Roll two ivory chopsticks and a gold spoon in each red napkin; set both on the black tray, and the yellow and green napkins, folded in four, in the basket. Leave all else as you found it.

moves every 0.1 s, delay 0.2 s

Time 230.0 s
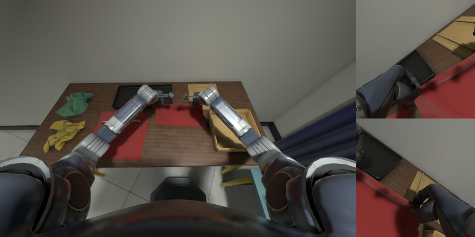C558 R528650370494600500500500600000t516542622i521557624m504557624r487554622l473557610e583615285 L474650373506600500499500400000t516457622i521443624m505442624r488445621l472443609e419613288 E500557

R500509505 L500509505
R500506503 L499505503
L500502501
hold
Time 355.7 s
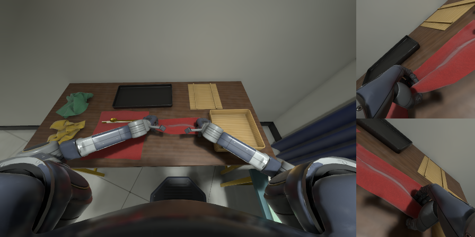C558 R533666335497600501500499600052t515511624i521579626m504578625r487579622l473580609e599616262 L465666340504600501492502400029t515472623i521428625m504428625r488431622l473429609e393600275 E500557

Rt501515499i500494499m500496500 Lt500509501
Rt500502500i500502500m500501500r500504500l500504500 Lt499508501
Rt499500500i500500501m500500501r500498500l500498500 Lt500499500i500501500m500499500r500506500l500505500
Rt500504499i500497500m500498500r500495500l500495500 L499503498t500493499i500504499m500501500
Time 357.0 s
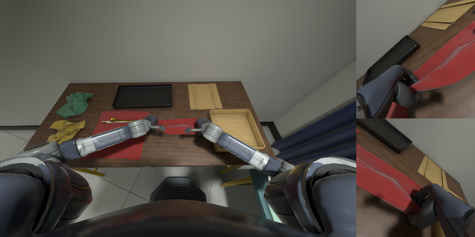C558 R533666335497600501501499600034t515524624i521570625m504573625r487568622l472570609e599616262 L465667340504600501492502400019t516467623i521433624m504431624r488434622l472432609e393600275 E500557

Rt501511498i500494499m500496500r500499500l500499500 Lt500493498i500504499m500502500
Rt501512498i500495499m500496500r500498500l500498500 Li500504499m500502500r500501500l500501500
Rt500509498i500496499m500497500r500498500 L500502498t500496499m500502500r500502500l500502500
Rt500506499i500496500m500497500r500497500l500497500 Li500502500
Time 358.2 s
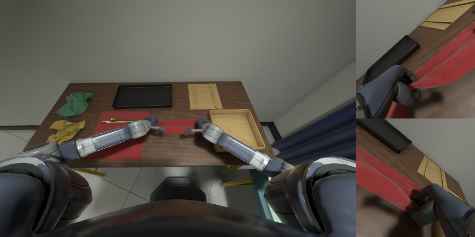C558 R533666335497600502501498600013t516535623i521561624m504564624r487560622l473562609e599616262 L465667339504600501492502400006t516459622i521439624m504437624r488439622l472437609e393600275 E500557

Rt501507498i500494499m500498500r500498500l500498500 L500502498
Rm500498500 Li500503500
Rt500504499i500495499
Rt500500501i499497499r500499500l500499500 Lt500496499r500501500l501501500
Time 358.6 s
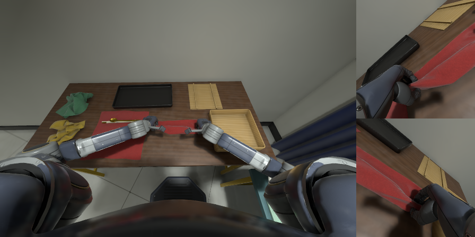C558 R533666334497600502501498600009t516538622i521561625m504562624r488559622l473561609e599616261 L465667339504600501492501400004t516458622i521440624m504439623r488441622l472439609e393600275 E500557

R500503499r500499500 Lm500501500
Rt500501500i500496499r500499500l500499500 Li499503499
Rr500499500l500499500 Lm500502500l500501500
Li500504499
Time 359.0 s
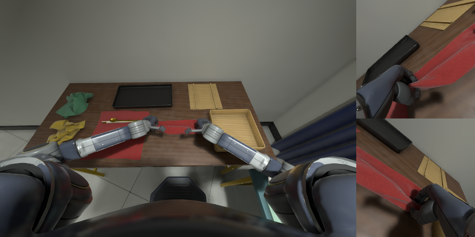C558 R533666334497600502501498600009t515537623i521560625m504561624r488557622l473559609e599616262 L465667339504600501492502400004t516458622i521440624m504439624r488442622l473440609e393600275 E500557

Lr500501500
Lt501496498
hold
hold
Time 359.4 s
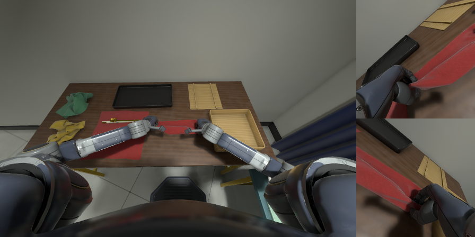C558 R533666334497600502501498600009t516537623i521560625m504561624r488556622l473558609e599616262 L465667339504600501492502400002t515458622i521441624m504440623r488442622l473440609e393600275 E500557

hold
R500502499 L499501498
R500500499 L499499498
R500499498 L499498499
R500497498t500504499i499496499m500499500 L500497500t500495499
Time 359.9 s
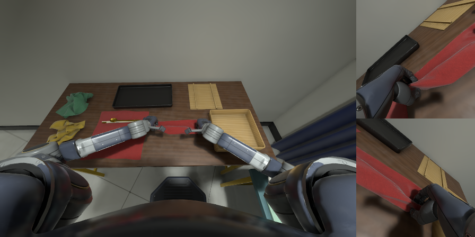C558 R533666334497600501501499600009t516537623i521560625m504561624r488556622l473558609e599616262 L465667339504600501492501400002t516458621i521441624m504440624r488443622l473441609e393600275 E500557

R500496499t500502499 L500496499
R500496499r500499500l500499500 L500495499
R500497499t500502500i500498500m500499500 L500496499m500502500r500501500l500501500
R500498499t500504500 Li499504499e499496503
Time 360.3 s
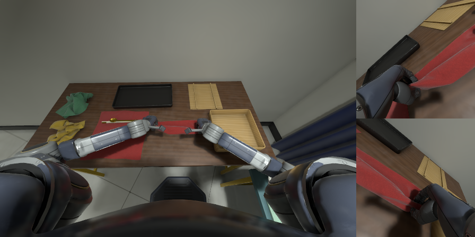C558 R533665334497600501501499600005t516539622i520557624m504560624r488556622l473558609e599616261 L465665338504600501492501400002t516458622i521441624m504440624r488443622l473441609e392599274 E500557

R500498499t500505499i500497499m500499500 L500498499
Rt501506498i500496499m500498500r500498500l500499500 Lt501495498l500501500
R500498499t501507498i500495499m500497500l500498500 L500498499
R500497499502500500500 L500498499502500500500
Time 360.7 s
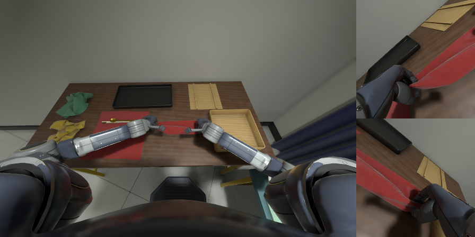C558 R533665334497600501501499600002t516541622i521556625m504559624r488555622l473557609e599616261 L465665338504600501492501400002t516458622i521441624m504441624r488444622l472441609e392598275 E500557

R500497499503500500500i500494498m500498499r500499500l500498500 L500497498504500500500
R500496499505500500500t501507498m500498499r500498500 L500496497506500500500
R501495499508500500500i500493498 L500494497507499499500
R501494499510500500500 L501494497509499499500
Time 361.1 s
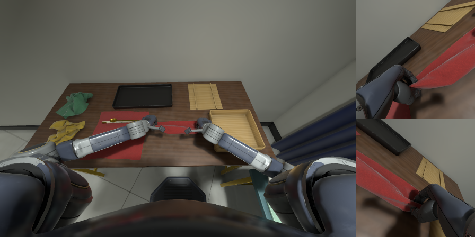C558 R533663334497600504501496600000t516541623i521556625m504557624r488553622l473555609e600616261 L465664338504600505492505400002t516458622i520441624m504441624r488444622l472442609e392599274 E500557

R500493499510500500500m500498500l500499500 L501493497510499499500
R500494498510500500500t500508497 L501493497511499499500
R499494498511500500500m500497499r500499500 L500494497511499500500
R499494499510500500500t500509497i499493497l500499500 L500495497510499500500
